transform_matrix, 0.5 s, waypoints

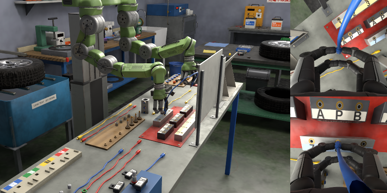R 497 -143 46, 10 1 -99, 9 -100 0, 9, tips 20 -13 131, 18 12 130, -18 5 131, -18 -5 131. L 581 99 158, 14 -10 -98, -56 -83 0, 9, tips 19 13 131, 18 -12 131, -18 -5 129, -18 5 129. Base. Camera 1154 -1616 720, -43 84 -34, 89 46 1
right matrix: 0.990 0.091 0.103 0.497 0.091 -0.996 0.007 -0.143 0.104 0.002 -0.995 0.046; gripper: 0.009; thumb: 0.020 -0.013 0.131; index: 0.018 0.012 0.130; middle: -0.018 0.005 0.131; ring: -0.018 -0.005 0.131
left matrix: 0.816 -0.560 0.144 0.581 -0.551 -0.828 -0.103 0.099 0.177 0.005 -0.984 0.158; gripper: 0.009; thumb: 0.019 0.013 0.131; index: 0.018 -0.012 0.131; middle: -0.018 -0.005 0.129; ring: -0.018 0.005 0.129
base: 0.000 0.000 0.000

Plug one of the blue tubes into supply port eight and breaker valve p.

right matrix: 0.991 0.091 0.100 0.494 0.090 -0.996 0.008 -0.143 0.101 0.001 -0.995 0.032; gripper: 0.000; thumb: 0.019 0.006 0.118; index: 0.018 -0.017 0.108; middle: -0.018 -0.024 0.106; ring: -0.018 0.024 0.105
left matrix: 0.816 -0.560 0.143 0.581 -0.550 -0.829 -0.103 0.099 0.177 0.005 -0.984 0.158; gripper: 0.000; thumb: 0.019 -0.006 0.119; index: 0.017 0.018 0.105; middle: -0.018 0.019 0.108; ring: -0.018 -0.019 0.108
